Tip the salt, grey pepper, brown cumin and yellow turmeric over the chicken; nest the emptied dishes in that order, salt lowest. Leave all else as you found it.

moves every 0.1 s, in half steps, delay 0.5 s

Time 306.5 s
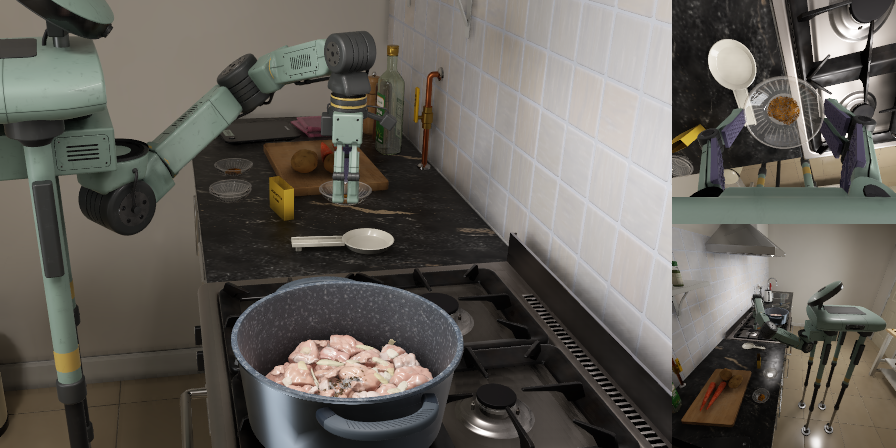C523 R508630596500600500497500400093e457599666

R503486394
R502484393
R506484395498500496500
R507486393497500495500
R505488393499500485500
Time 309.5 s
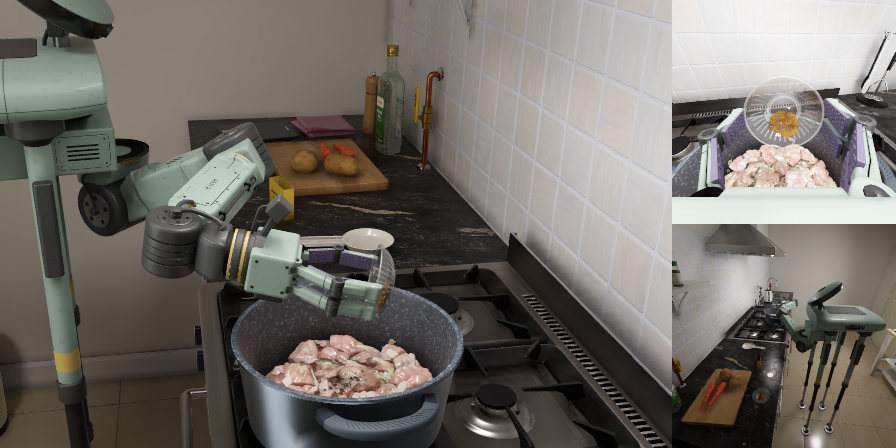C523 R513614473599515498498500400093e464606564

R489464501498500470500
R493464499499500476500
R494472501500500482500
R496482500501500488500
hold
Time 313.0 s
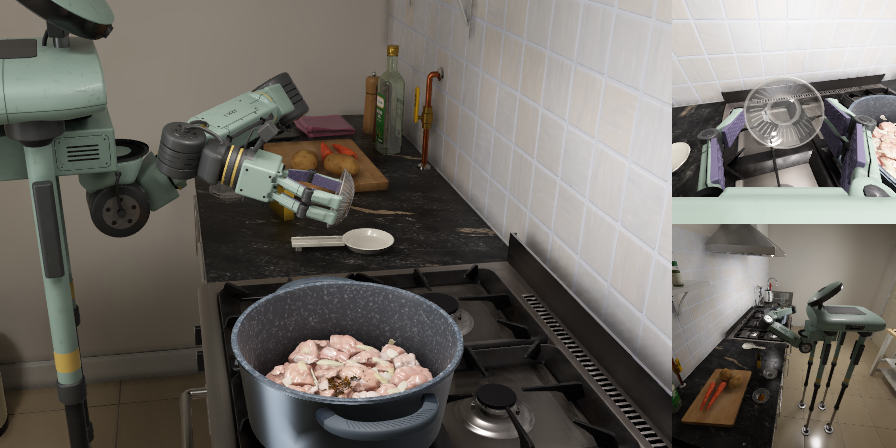C523 R502616549595529496496500400093e475601634

R491516607501500527500e421530598
R489514608501500527500e414532590
R491516607501500527500e402526581
R490514609502498526500e405526568
R490514605502498526500e409522555
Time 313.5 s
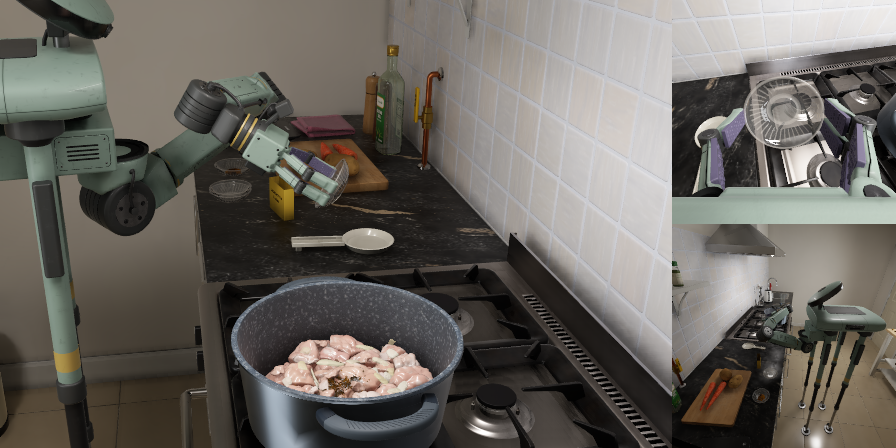C523 R499621582584555497496500400093e459610671

R489514603502500526500e411518545
R481514605501500524500e408520539
R473516603501500524500e409514530
R462518595501498524500e407506522
R449518592501498524500e402502515
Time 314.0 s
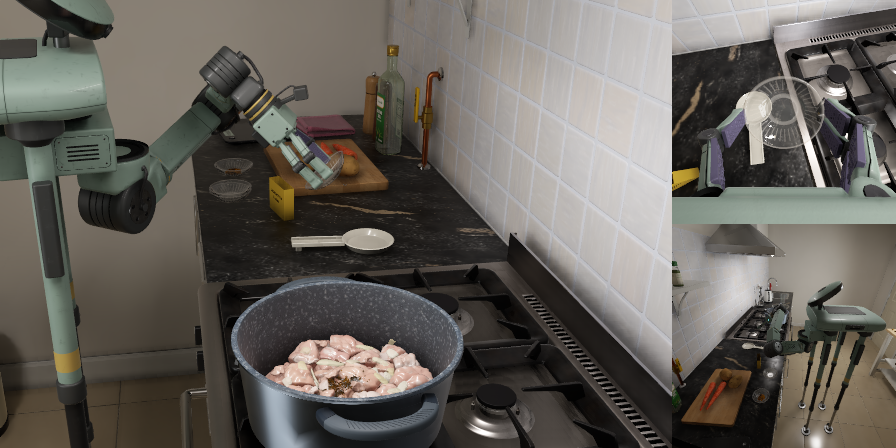C523 R497625611568574497496500400093e434618692

R436518585501500524500e395492506
R425518576501500524500e390484497
R415518567501500524500e390482488
R409518559501500524500e390480479
R408518553501500524500e394478470
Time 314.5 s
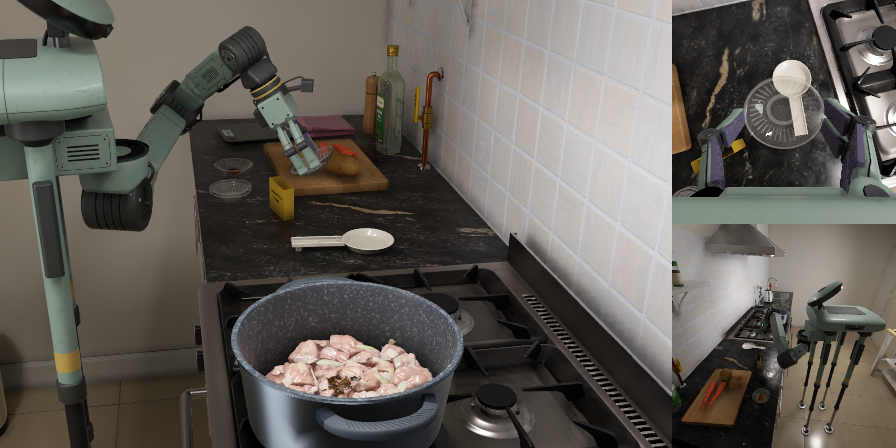C523 R489629637551586497496500400093e413622699

R407518551501500524500e400480464
R405518552503500523500e403482458
R404520555503500523500e404482451
R411520554502500521500e414484448
R411520558500500522500e418482444
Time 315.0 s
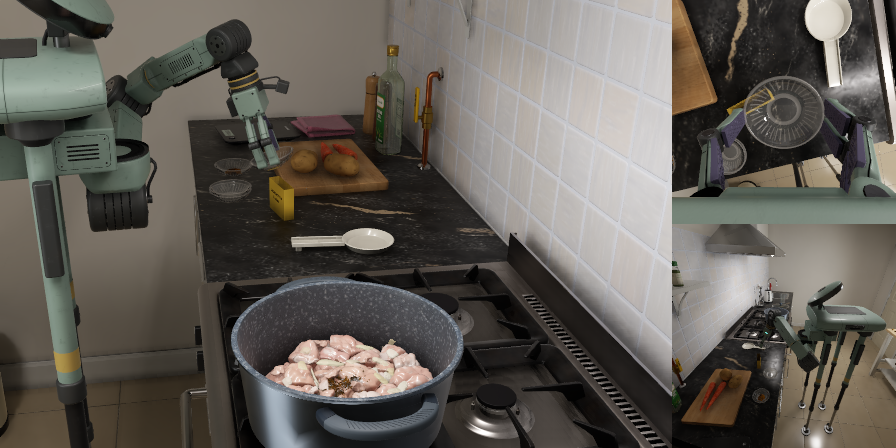C523 R464634657529596498495499400093e377618697

R423524568501500520500e434478444
R439528573502500517500e455484458
R460528571502500512500e477500483
R482522559e494512501
R494518544e498504501
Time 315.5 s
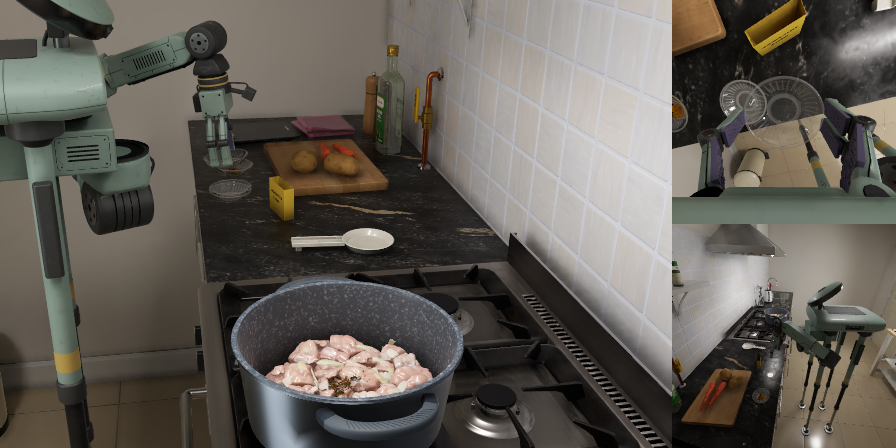C523 R439640673509600499495499400093e351614683

R499512528e497494495
R499504516e496484488
R501502506e498482488
R501500502
hold
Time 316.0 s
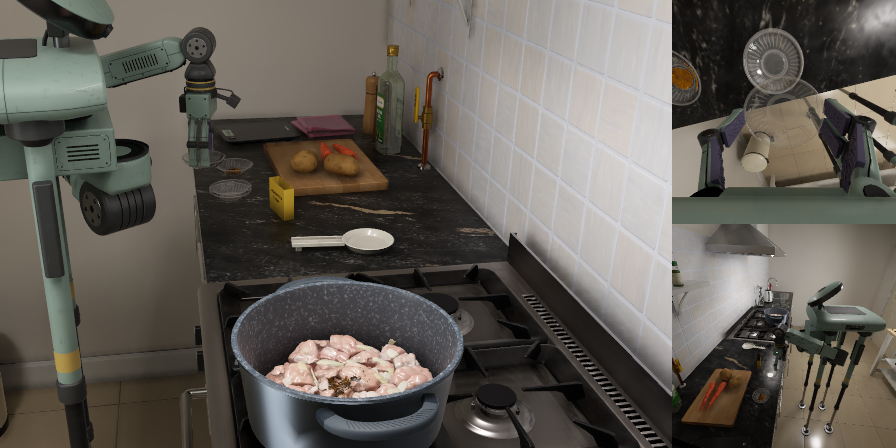C523 R429647689500600499495499400093e344614678

hold
R520506499
R540512499e534504530
R554524499e546508539
R560534498
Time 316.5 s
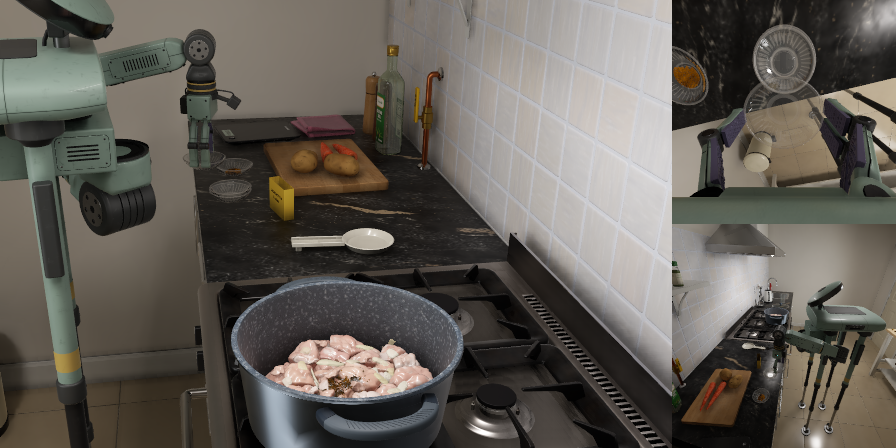C523 R429647692500600500495500400093e344611676

R546542496
R526544498
R511538499
R504530500
R500520500
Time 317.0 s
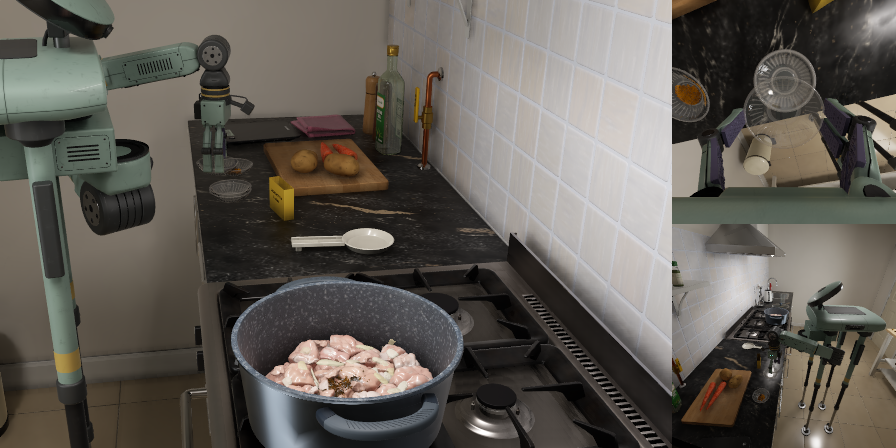C523 R438652691500600499495499400093e350612681

R498512501500500500515
R498508501
hold
hold
hold
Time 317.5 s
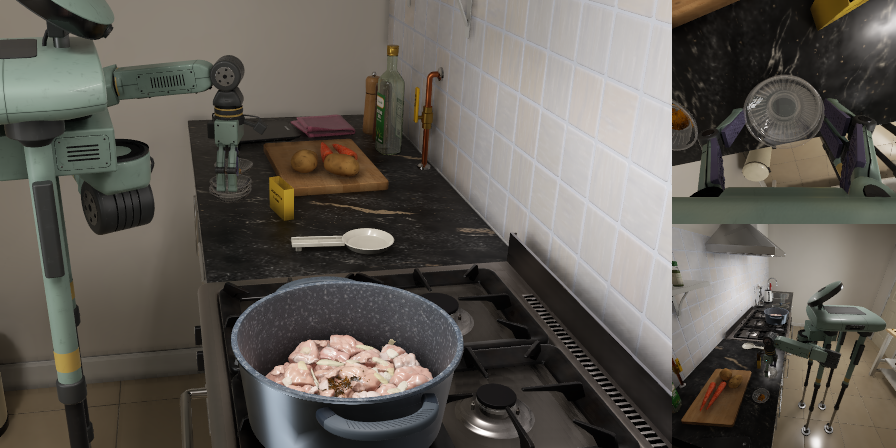C523 R444662691500600500495500400093e354615686

hold
hold
hold
R501478511500500500512
R500460525
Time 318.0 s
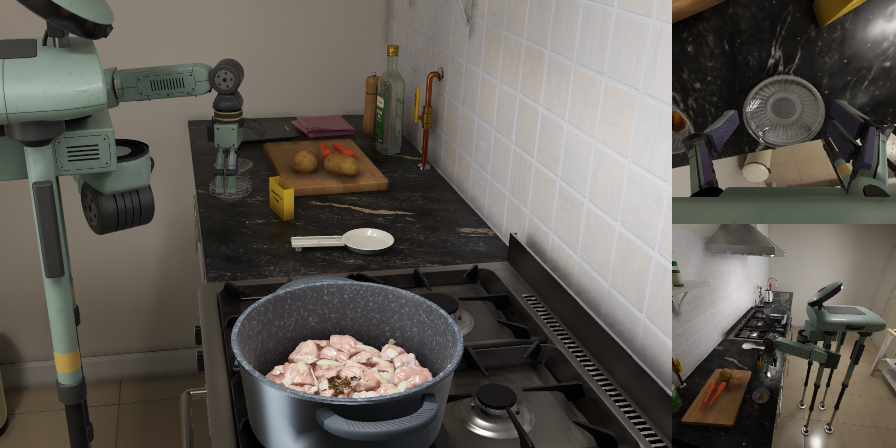C523 R443663691500600500495500400108e354616686

R497456554500498500500
R494462580
R494476596
R496490604501498502500
R494498609
R494500605503498501500
R496500590
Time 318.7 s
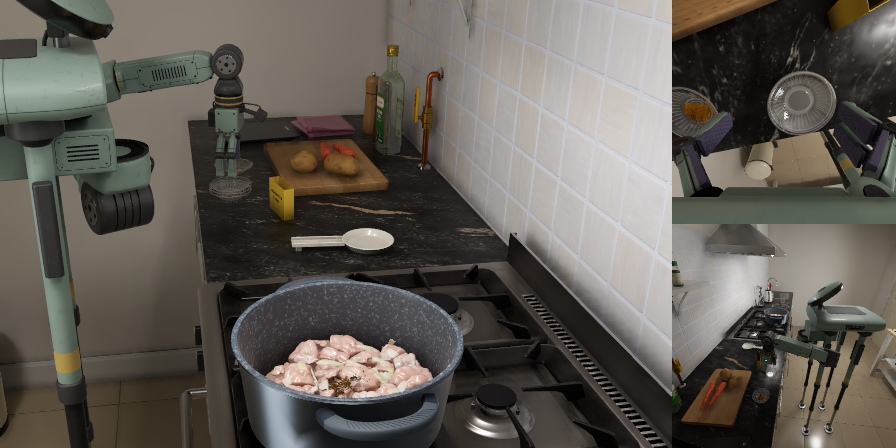C523 R443655700500600499495499400120e355614686

R497502572
R497502551
R498502530
R499500516
R500500509502498499500
